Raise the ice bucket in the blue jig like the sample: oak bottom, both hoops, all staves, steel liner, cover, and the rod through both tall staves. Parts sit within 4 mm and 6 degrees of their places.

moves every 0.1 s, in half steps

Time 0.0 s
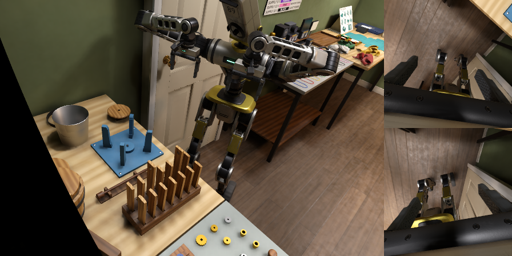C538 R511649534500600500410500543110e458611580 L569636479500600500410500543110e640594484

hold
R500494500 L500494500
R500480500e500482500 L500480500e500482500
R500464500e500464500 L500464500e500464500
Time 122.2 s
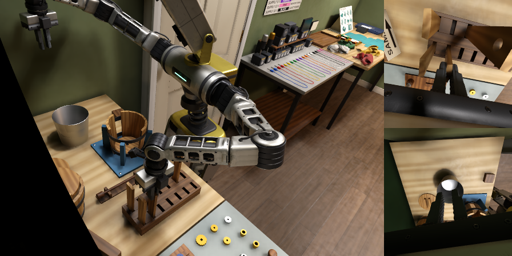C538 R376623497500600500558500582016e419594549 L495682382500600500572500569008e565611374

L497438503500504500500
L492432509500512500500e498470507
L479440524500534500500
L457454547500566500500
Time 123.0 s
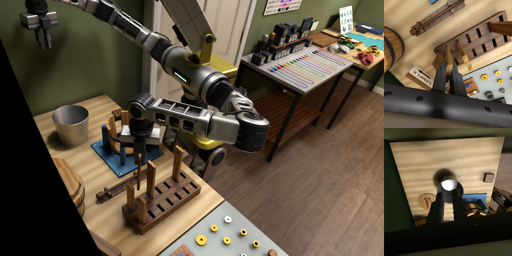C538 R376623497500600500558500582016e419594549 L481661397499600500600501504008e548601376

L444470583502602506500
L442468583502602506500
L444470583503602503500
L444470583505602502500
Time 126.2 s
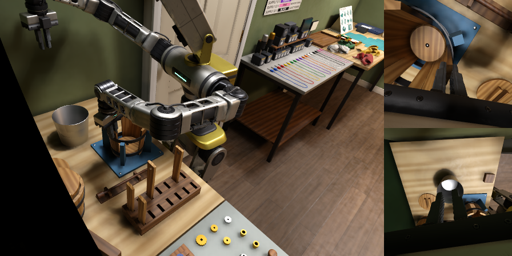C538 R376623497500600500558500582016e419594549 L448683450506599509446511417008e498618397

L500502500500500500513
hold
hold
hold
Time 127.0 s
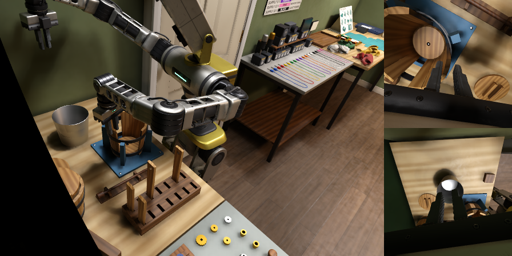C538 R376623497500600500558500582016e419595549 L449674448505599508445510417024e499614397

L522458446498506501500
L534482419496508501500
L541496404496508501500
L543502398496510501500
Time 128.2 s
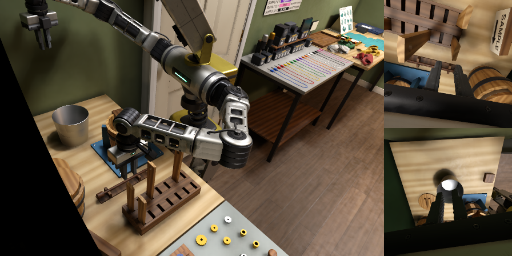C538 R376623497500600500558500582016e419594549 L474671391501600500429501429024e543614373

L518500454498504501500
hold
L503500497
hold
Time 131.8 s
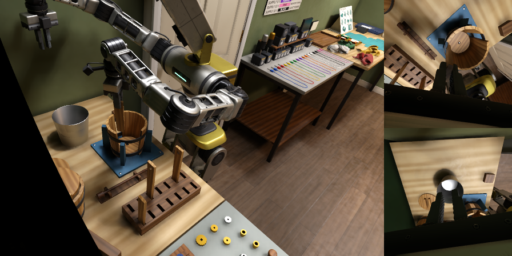C538 R376623497500600500558500582016e419594549 L456642444501599511513489599008e507605392

hold
L500500500
L501512502
L501532502
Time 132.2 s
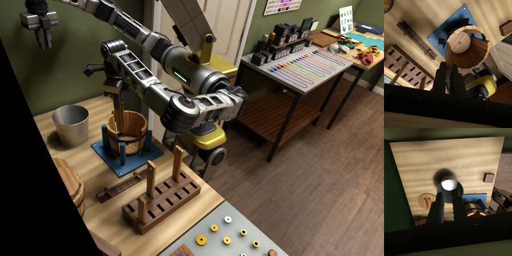C538 R376623497500600500558500582016e419594549 L456644445502599510512489599008e507605392

L501550502
L499560504
L500566506
L502572506
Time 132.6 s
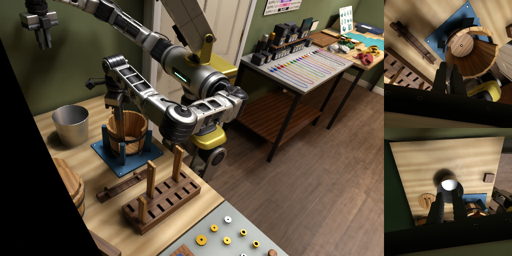C538 R376623497500600500558500582016e419594549 L456658446502599511512489599008e506612390

L502574506
L500574506
L500566506
L502556506e496522501
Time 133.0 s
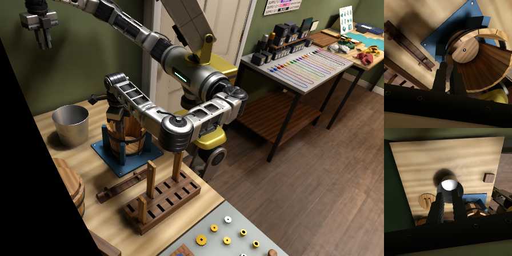C538 R376623497500600500558500582016e419594549 L456671447502599511512489599008e506620390

L501546504
L501542502
L501536502
L501526502
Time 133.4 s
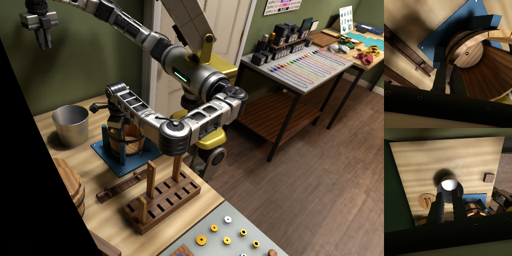C538 R376623497500600500558500582016e419594549 L456681447502599511512489599008e505624390

L501516502
hold
L500502500
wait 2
L500502500498500501513
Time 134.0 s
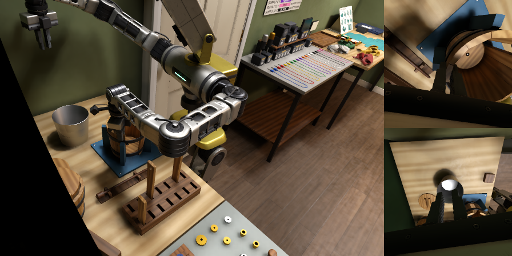C538 R376623497500600500558500582016e419594549 L456683447501599511512489599008e505625390

hold
hold
hold
L499486498
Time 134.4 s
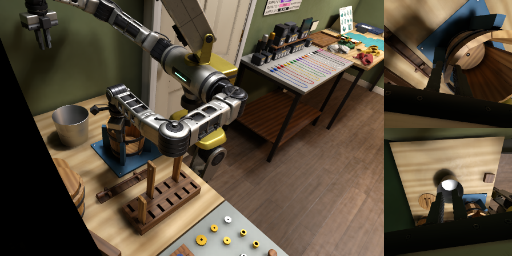C538 R376623497500600500558500582016e419594549 L456683447501600510513490599021e505625390

L499460496
L501444489500484500503
L507444477500458500500
L516458454497434499500
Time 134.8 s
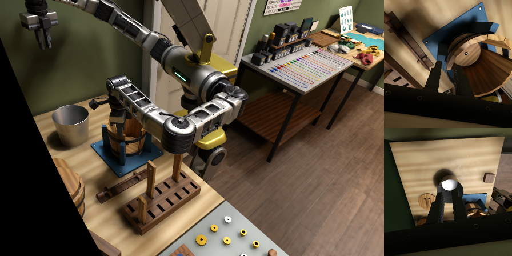C538 R376623497500600500558500582016e419594549 L457672444499600510492490599024e508620388

L527480425497418499500
L536496407497410499500
L540502400497408499500e586490454
L540502400497410497500e583486463
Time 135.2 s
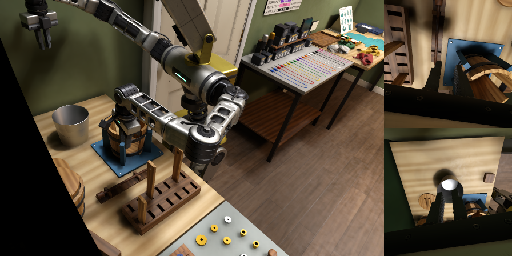C538 R376623497500600500558500582016e419594549 L465671424495600506432492573024e523617379

L540500402496410495500e579490471
L542500401496408495500
L542500399496408495500
L542502401499410496500
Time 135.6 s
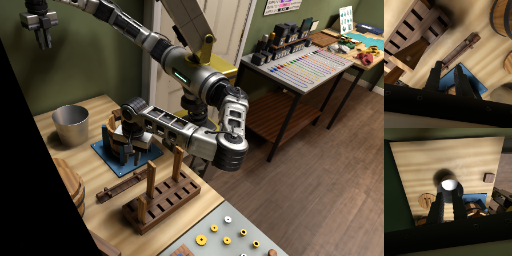C538 R376623497500600500558500582016e419595548 L474671403496600500401496514024e541616373

L540502402499410496500
L541502404501412496500
L538500409501416496500
L535502418501424496500
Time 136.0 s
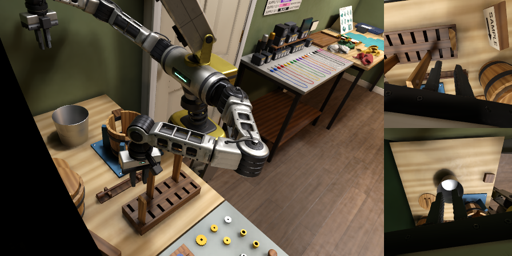C538 R376623497500600500558500582016e419595548 L483671383499600500412499452024e554618372

L528500433501436497500e530498500
L519500456499458498500e523496500
L508500480499482498500
hold
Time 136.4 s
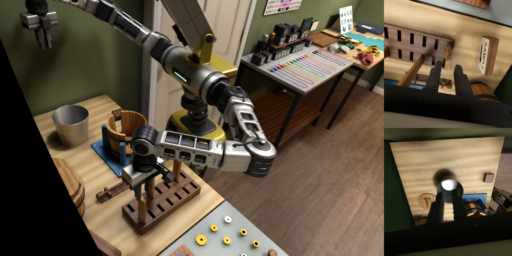C538 R376623497500600500558500582016e419594549 L487671375500600500428500431024e559618372

hold
hold
hold
L500524500
L500548500
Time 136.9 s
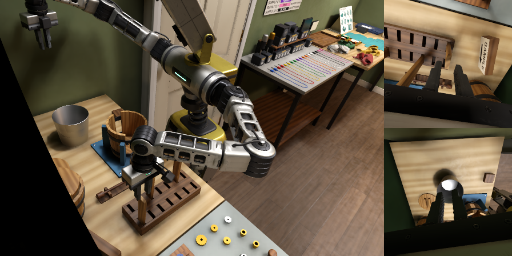C538 R376623497500600500558500582016e419594549 L487673375501600500428500431024e559619372

L500556500
L500548500
L500528500
L500510500499500503475
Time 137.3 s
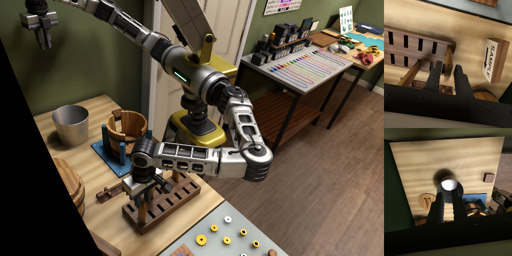C538 R376623497500600500558500582016e419594549 L487682375501600500428501431024e559622372

L500500500
hold
hold
L500494500
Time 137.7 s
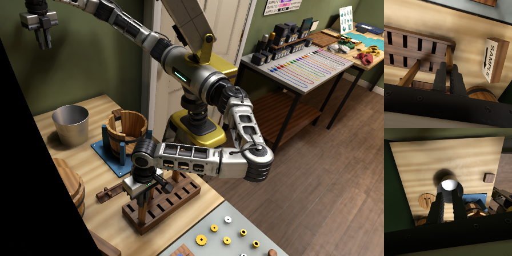C538 R376623497500600500558500582016e419594549 L487683375500600499428499431008e559622372

L500472500
L498446501
L497432503502504499500
L492428509500514500500
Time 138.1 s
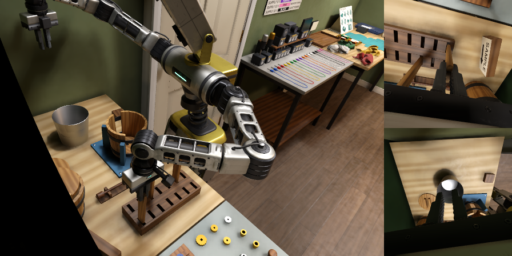C538 R376623497500600500558500582016e419594549 L487673375499600500427499432008e559619372

L481428530499538498500e473466503
L468430555500564500500
L464442580499580503500
L467456596499584503500
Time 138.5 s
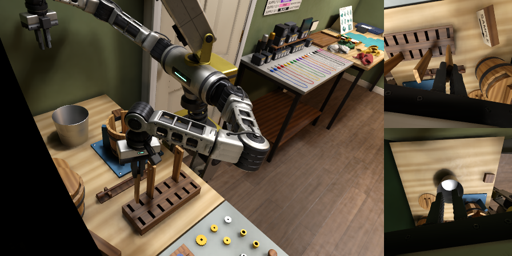C538 R376623497500600500558500582016e419594549 L481659386499600499405499468008e552613373

L472466603499584504500
L473470606501582504500
L474472608502580506500e442478516
L474474608504580505500e439478519
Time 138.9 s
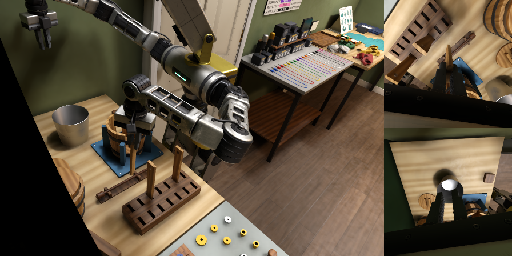C538 R376623497500600500558500582016e419594549 L474652409495600501404496529008e540609375

L476474608504582505500e433480525
L476474608503582503500
L477474605503578503500
L479476598505572502500
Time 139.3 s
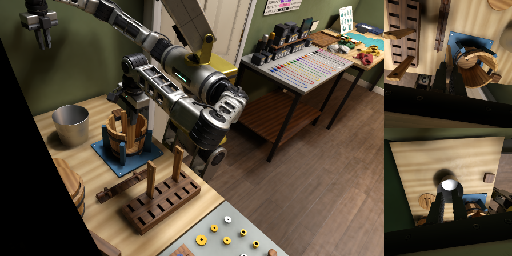C538 R376623497500600500558500582016e419594549 L469646432495600506438492578008e524605381

L482480582505560502500
L485484562504546501500
L493490534503526501500
hold
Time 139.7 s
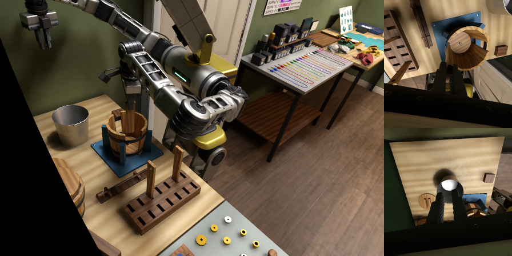C538 R375623497500600500558500582016e419594549 L465642445497599510468490594008e514604387

L500500500
L500500500500500500500
L500504500
L498522501
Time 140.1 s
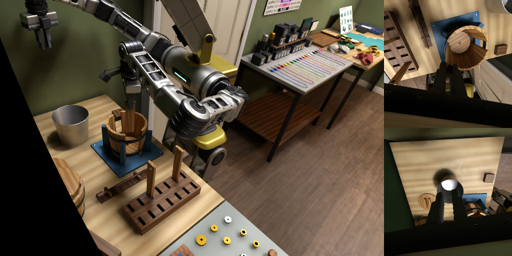C538 R376623497500600500558500582016e419594549 L465643445496599510469490595008e514605387

L499542503502498499500
L499556504
L498564505
L498570505e498526494
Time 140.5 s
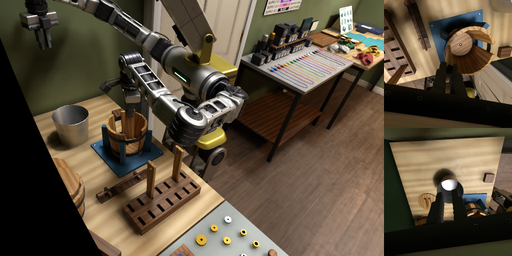C538 R376623497500600500558500582016e419594549 L465652446497599511468489594008e513611386

L498572505e495530498
L499572504e495534498
L500572506
L498562505
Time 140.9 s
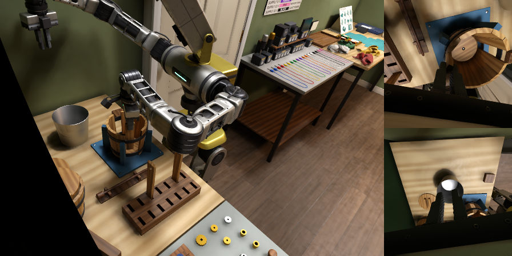C538 R376623497500600500558500582016e419594549 L465670447497599510468489594008e512618385

L499550504
L499542503
L499538503
L499532503
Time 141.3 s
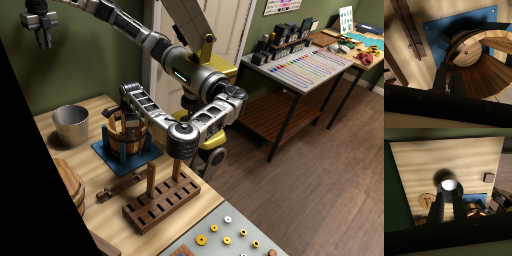C538 R376623497500600500558500582016e419594549 L464680448497599511468489594008e511623385

L501524502
L500512500
hold
hold
